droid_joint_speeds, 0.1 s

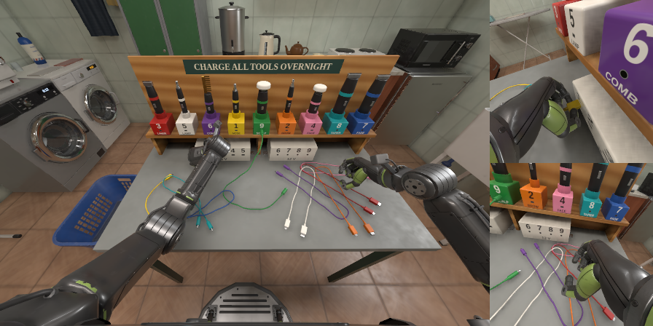R joints 0 57 8 121 57 -64 48, 455 -327 113, 17 43 -89, 96 -27 5, 17, tips 17 25 106, 17 69 107, 6 44 74, -10 40 66, -21 39 59. L joints 43 1 -28 69 -26 -98 112, 633 193 33, 45 1 -89, -5 -100 -3, 6, tips 20 -32 107, 18 -60 109, 6 -45 62, -10 -43 56, -22 -42 51. Torso joints 386. Base. Head 0 46. Camera 100 -2 556, 70 0 -72, 0 -100 0

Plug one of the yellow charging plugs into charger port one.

[0.00, 0.00, -0.01, 0.00, 0.00, 0.00, 0.00, 0.83, 0.000, 0.000, 0.000, 0.000, 0.000, 0.000, 0.000, 0.000, 0.000, 0.000, 0.000, 0.000, 0.000, 0.000, 0.000, 0.18, -0.19, 0.01, -0.40, -0.16, -0.11, 0.32, 1.00, 0.000, 0.000, 0.000, 0.000, 0.000, 0.000, 0.000, 0.000, 0.000, 0.000, 0.000, 0.000, 0.000, 0.000, 0.000, 0.001, 0.000, 0.000, 0.00, 0.00, 0.00]
